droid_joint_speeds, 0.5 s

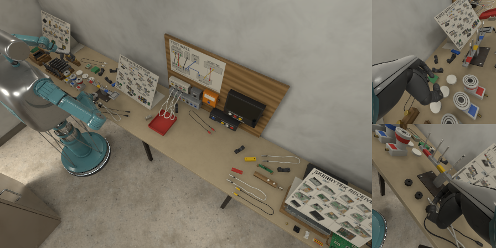R joints 19 58 -65 138 7 -64 63, 284 -163 57, -8 8 -99, 95 31 -5, 0, tips 18 36 105, 19 56 107, 6 44 63. L joints 83 71 -93 124 72 -41 35, 415 206 198, -13 -23 -97, -88 47 1, 10, tips 18 -29 106, 17 -66 108, 7 -43 74. Torso joints 365. Base. Camera -188 -1362 1418, 45 30 -84, 56 -83 1

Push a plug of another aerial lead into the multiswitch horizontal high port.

[0.74, 0.44, -0.16, -0.33, 2.18, 0.70, -1.45, 1.00, 0.000, 0.000, 0.000, 0.000, 0.000, 0.000, 0.000, 0.000, 0.000, 0.00, 0.00, 0.00, 0.00, 0.00, 0.00, 0.00, 0.89, 0.000, 0.000, 0.000, 0.000, 0.000, 0.000, 0.000, 0.000, 0.000, 0.002, 0.000, 0.000, 0.000]
